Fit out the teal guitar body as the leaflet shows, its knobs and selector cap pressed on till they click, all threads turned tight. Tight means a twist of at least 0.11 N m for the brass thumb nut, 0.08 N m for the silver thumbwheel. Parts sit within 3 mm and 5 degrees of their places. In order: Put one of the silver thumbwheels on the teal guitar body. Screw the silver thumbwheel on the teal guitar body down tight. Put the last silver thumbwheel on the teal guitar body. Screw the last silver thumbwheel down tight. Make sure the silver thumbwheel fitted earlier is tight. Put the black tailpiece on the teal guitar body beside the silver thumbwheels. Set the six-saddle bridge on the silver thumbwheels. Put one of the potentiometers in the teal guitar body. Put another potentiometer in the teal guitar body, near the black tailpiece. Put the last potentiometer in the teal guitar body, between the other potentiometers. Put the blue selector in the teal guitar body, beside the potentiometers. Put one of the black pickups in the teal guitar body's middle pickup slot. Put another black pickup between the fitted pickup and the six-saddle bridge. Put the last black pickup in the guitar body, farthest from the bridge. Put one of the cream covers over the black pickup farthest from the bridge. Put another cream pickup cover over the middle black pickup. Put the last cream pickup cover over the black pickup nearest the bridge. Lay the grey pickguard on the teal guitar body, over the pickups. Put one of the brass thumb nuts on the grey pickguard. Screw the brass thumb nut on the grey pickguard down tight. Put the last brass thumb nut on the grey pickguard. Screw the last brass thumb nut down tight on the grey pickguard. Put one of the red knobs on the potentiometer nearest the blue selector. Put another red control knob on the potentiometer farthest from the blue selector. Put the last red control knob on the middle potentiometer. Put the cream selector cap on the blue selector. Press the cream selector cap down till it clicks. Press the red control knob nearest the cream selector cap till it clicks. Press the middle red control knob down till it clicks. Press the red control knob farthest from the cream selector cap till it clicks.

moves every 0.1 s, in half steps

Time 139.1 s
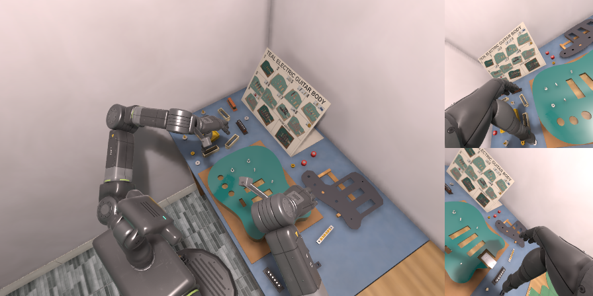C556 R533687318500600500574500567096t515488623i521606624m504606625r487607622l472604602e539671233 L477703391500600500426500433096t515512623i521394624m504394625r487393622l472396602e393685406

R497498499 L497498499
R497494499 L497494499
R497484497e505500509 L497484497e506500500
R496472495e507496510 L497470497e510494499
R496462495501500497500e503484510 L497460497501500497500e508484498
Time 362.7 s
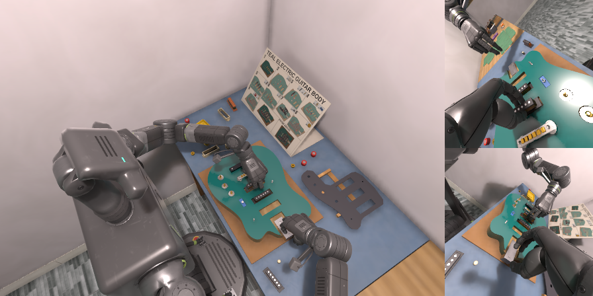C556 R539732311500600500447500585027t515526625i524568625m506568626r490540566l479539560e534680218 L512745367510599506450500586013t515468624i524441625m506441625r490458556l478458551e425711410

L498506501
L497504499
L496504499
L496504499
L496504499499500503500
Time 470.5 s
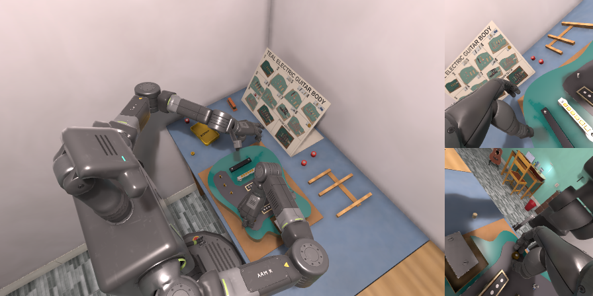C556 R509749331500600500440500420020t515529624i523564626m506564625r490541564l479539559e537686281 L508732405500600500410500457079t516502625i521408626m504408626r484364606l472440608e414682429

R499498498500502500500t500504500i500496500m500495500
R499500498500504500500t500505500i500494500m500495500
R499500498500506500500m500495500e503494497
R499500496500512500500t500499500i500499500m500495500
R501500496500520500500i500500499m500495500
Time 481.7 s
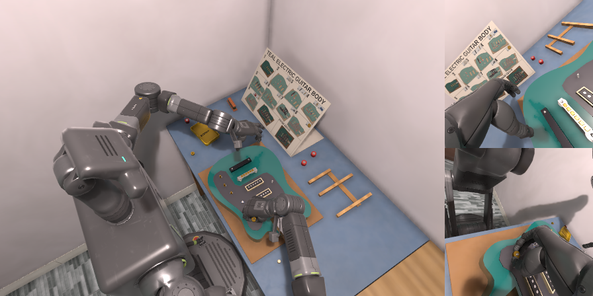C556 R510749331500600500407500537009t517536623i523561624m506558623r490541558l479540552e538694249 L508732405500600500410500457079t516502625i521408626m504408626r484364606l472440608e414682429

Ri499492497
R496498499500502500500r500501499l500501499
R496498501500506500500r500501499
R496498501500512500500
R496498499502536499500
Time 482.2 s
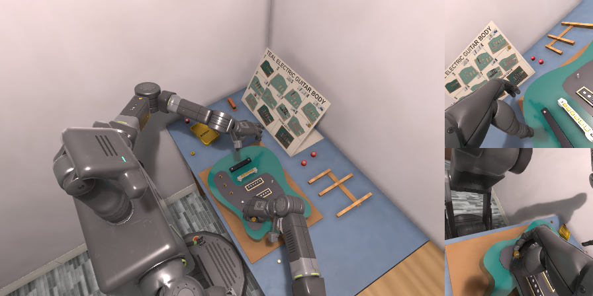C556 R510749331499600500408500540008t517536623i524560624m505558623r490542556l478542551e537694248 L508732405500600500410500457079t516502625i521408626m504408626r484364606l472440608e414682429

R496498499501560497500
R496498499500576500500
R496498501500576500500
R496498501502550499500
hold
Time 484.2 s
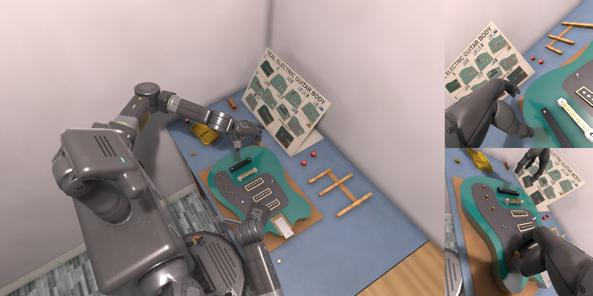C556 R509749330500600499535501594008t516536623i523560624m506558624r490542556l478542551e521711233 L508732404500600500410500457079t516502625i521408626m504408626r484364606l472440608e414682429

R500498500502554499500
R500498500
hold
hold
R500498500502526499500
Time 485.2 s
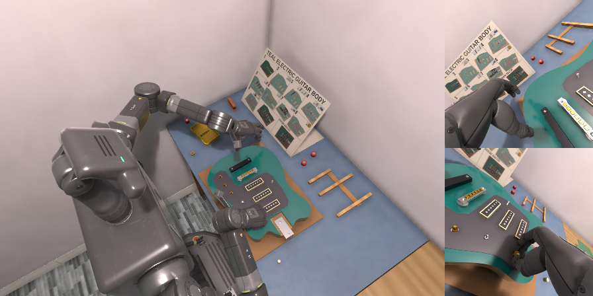C556 R509749331500600500589500545008t515536623i523560624m506558624r490542556l478542551e509725247 L507732405500600500410500457079t516502625i521408626m504408626r484364606l472440608e414682429

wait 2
Rt501510497i499496499m500495498
Rt499500500i500499500m500499500
Rt500499500i500501500m500501500
Rt500499500i500502500m500502500
Rt500499500i500503500m500503500
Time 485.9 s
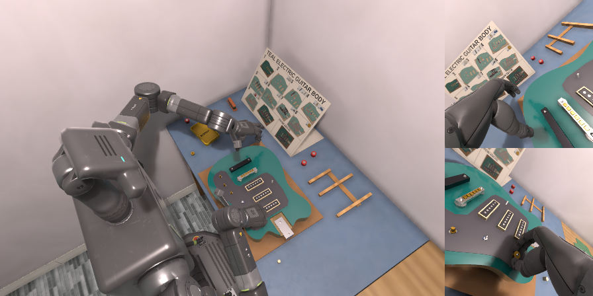C556 R509749331500600500590500544012t515534623i523561624m506559624r490542556l478542551e509725247 L507732405500600500410500457079t516502625i521408626m504408626r484364606l472440608e414682429

hold
Rt500499499i500501500
Ri500498500
hold
R501496497
R501490497500498500500t500499501m500502500r500499501l500499501
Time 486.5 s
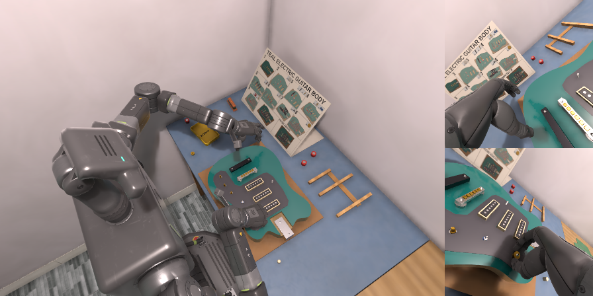C556 R509749331500600500590500544015t515532623i523562624m506562624r490542556l478542551e509725247 L508732405500600500410500457079t516502625i521408626m504408626r484364606l472440608e414682429

R499484498500494500500r500499502
R499478498500488500500
R499474498501478502500t500498500i500502500m500501500r500498503l501499504
R500476500501468502500t500498501i501503501m501501501r500499506
R501482497500460500500m501501501
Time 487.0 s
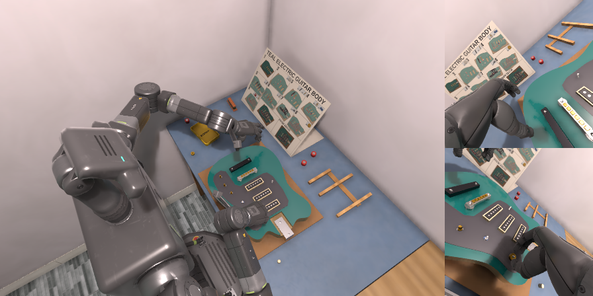C556 R509744331500600500581500558019t515530623i523563625m506564625r490540560l478540555e513722245 L507732405500600500410500457079t516502625i521408626m504408626r484364606l472440608e414682429

R501486497502466499500r500500504l500500502
R501492497502482499500t500499500i500501500m500501500r500500502l500500502
Rr500500502
Rr500500502l500500502
hold
Rt500499501i500502501m500499500
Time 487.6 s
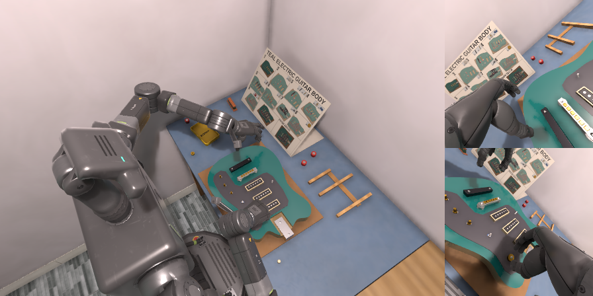C556 R509742331500600500571500571022t515528624i524565625m506565625r490540566l478540558e516719242 L508732405500600500410500457079t516502625i521408626m504408626r484364606l472440608e414682429

Rt500491502i499512503m499492494
Rt500476502i497527502m499479476
Rt500466499i493534498m500478459
Rt501468497i493528496m501487462l501499501
Ri494516496m501499475
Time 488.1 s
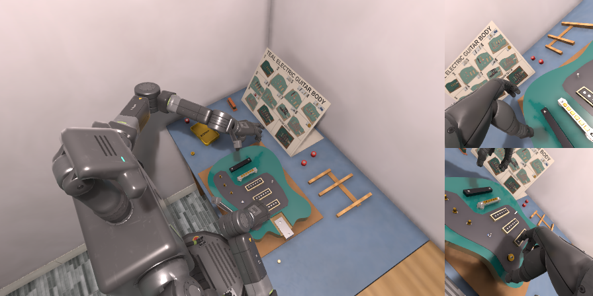C556 R509742331500600500571500570059t515497625i518600626m506542587r490540566l478540559e516719242 L508732405500600500410500457079t516502625i521408626m504408626r484364606l472440608e414682429

Rt500491498m500501488
Rm500501494
hold
Rt500505501i500495501
R503498497t500511502i500489502
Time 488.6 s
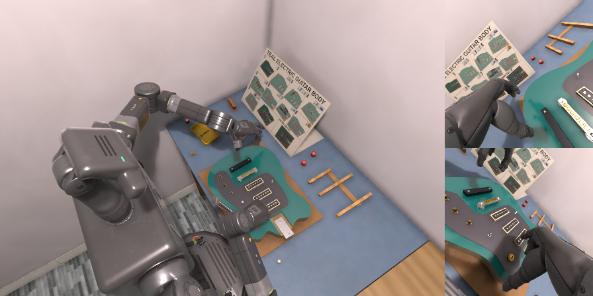C556 R509742331500600500571500570071t515489623i515605624m506544575r490540566l479539560e516719242 L508732405500600500410500457079t516502625i521408626m504408626r484364606l472440608e414682429

R503498497500496500500t500512501i500489501
R501500497500492500500t500511499i500488497
R501500497500486500500t500510494i500488491
R501498497500478500500t500511487i501487484
R500498500500470500500t501512484i501489486e522474478
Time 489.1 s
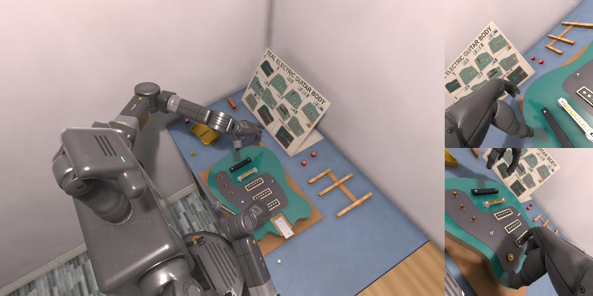C556 R510742330500600500561500579037t515510616i516580613m506544575r490540566l479539560e518717239 L508732405500600500410500457079t516502625i521408626m504408626r484364606l472440608e414682429

R500498500500464500500t501510487i501490491
R500498500500458500500t501511493i501490497
R500498500501450502500t501510497i501494499
R500498500501446502500i501495500
R500498500502442499500t500503500i500499500
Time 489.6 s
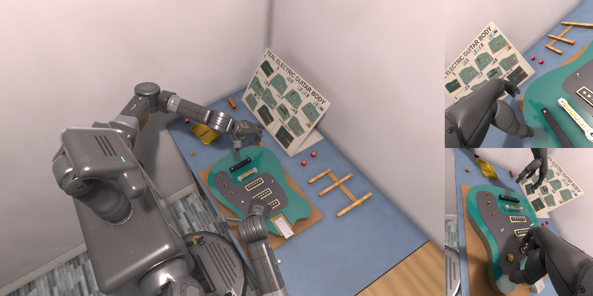C556 R510742331500600500521500598017t517524606i517569608m506544575r490540566l479539560e525707233 L508732405500600500410500457079t516502625i521408626m504408626r484364606l472440608e414682429

R500498500502440499500t499499499i500496498m500500498r500500499l500500499
R500500500501440502500t499496500i500498500m500500499r500501500l500501500
R500500500501442502500t500502500i500497500l500501500
R500500500500444500500m500500501l500500501
R498500501500448500500t501504500
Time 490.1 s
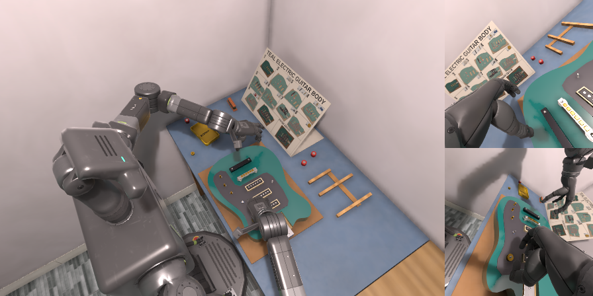C556 R510743331500600500473500596016t517525606i517567608m506544574r490541566l479540559e531698232 L508732405500600500410500457079t516502625i521408626m504408626r484364606l472440608e414682429

R497500499500452500500t500501499i500498499l500499500
R497500499500460500500t500506498i501493497m500500498r500500498l500500498
R497502499500468500500t501500500i500499500m500500501r500499500l501500500
R497504499500476500500t501505499i501496499m500500499r500500499l500500499
R497506499500482500500t500499501i499504502m500500501r500500501l500500501
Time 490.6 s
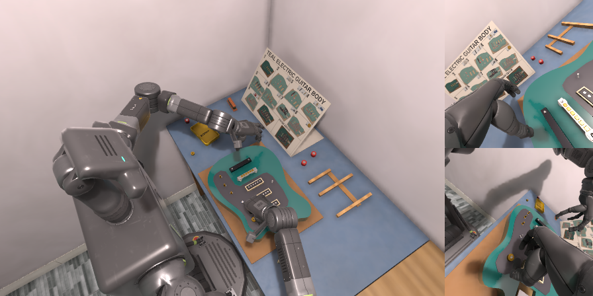C556 R510744332500600500441500580009t518529605i518563607m506544573r490540565l479539559e534696237 L508732405500600500410500457079t516502625i521408626m504408626r484364606l472440608e414682429

R499508498500490500500
R499512498500494500500t500498501m500500501
R497514499
R497518499
R499520498
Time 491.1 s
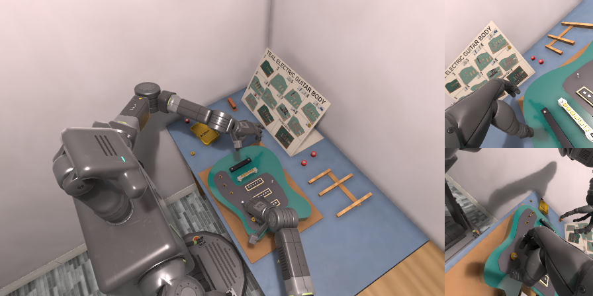C556 R510747332500600500437500578012t517528606i517566608m506543574r490541566l478539560e534697238 L508732405500600500410500457079t516502625i521408626m504408626r484364606l472440608e414682429

R499520498
R499520498
R497520499
R499516498
R499510498
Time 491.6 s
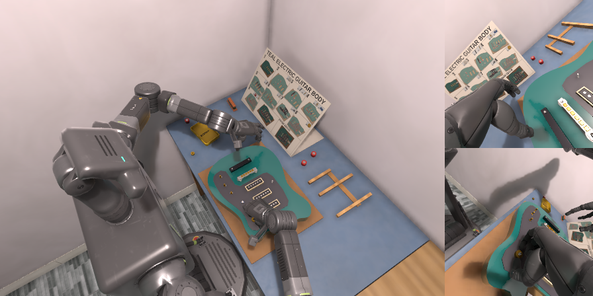C556 R510753331500600500437500578012t517528606i517566608m506543574r490541566l478539560e532699238 L508732405500600500410500457079t516502625i521408626m504408626r484364606l472440608e414682429

R499504498
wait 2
Rt500503500i500497500
Rt500505500i501495500
Ri501495500
Ri501495500
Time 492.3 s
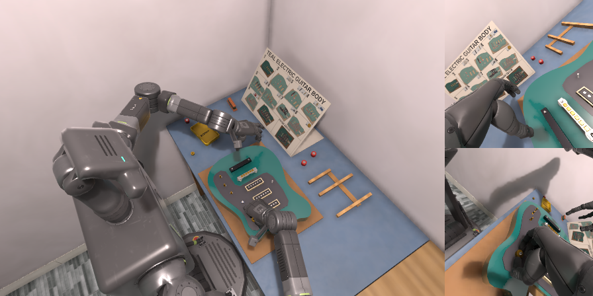C556 R510754331500600500437500578007t517531606i518562608m506543574r490541566l478539560e532700238 L508732405500600500410500457079t516502625i521408626m504408626r484364606l472440608e414682429

Rt500497500i500495500
Rt500498500i500499500
Rt501504498i501495497m500500499r500500499l501500499
R499500498t501511495i502490493m500500497r500500497l501500497
Rt502515493i503486491
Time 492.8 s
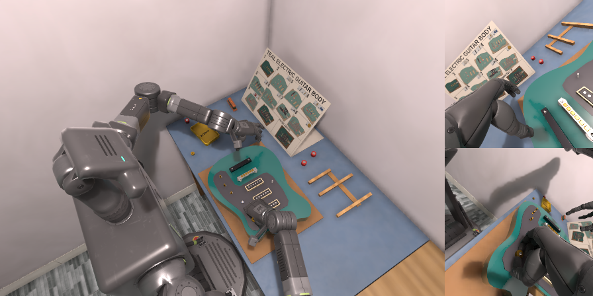C556 R510754331500600500437500578005t518531606i518560608m506543574r490541566l479539559e532700238 L508732405500600500410500457079t516502625i521408626m504408626r484364606l472440608e414682429

Rm500500497r500500497
Rt501514494i503486493m500500497r500500497l501500497
Rm500500497
R497498499500502500500t501514493m500500497r500500497
R499498498500504500500m500500497r500500497l500500498
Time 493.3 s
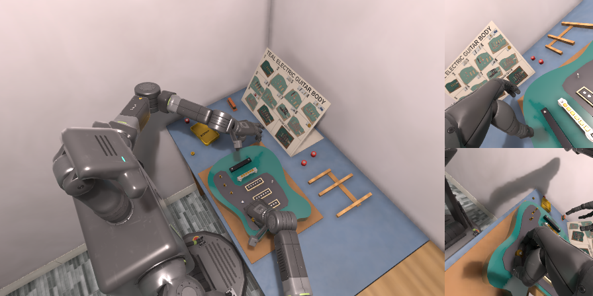C556 R510754331500600500438500578003t518533606i518559607m506544569r490540561l480539555e532700238 L508732405500600500410500457079t516502625i521408626m504408626r484364606l472440608e414682429

R499498498502508499500
R499498498502518499500m500500497r500501497l500501498
R499498498500530500500
R499498498500544500500
R499500498500554500500m500501498r499501499l500501499
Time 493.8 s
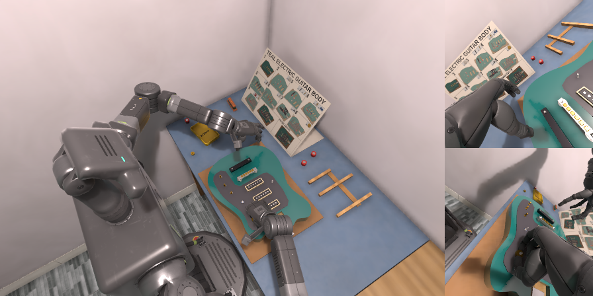C556 R510754331500600500457500590003t517533606i518559607m506544565r491541557l479540552e530701234 L508732405500600500410500457079t516502625i521408626m504408626r484364606l472440608e414682429

R499498498500556500500
R499498498500550500500
R499498498500532500500r500501499l500501499
R500498500
hold
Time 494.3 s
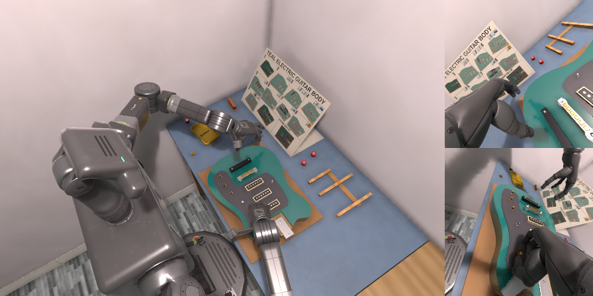C556 R510754331500600500490500600003t517533606i518559607m506545563r490542556l478542551e526705230 L508732405500600500410500457079t516502625i521408626m504408626r484364606l472440608e414682429

hold
R499498498500514500500
R499500498500528500500
R499500498500534500500e483518499
R499498498500534500500
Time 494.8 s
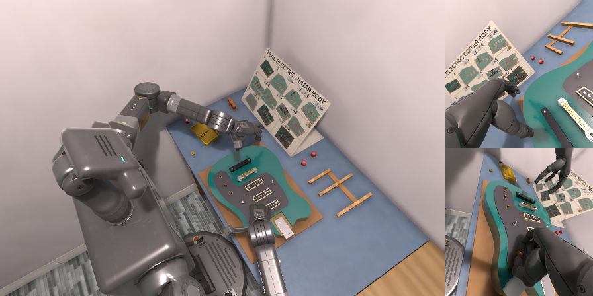C556 R510754331500600500503500600003t516533606i519559607m506545563r490542556l478542551e523708229 L508732405500600500410500457079t516502625i521408626m504408626r484364606l472440608e414682429

R499500498500522500500
hold
hold
hold
hold
R499498498499514498500
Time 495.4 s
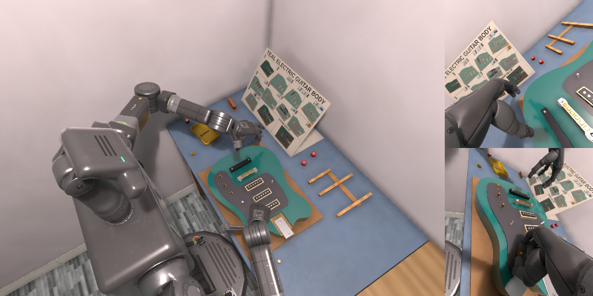C556 R510754331500600501516500599003t516534606i519559607m506545563r490542556l478542551e521710229 L508732405500600500410500457079t516502625i521408626m504408626r484364606l472440608e414682429

R499498498499530498500
R499500498500536500500
R501498497500532500500
R501498497500522500500
hold
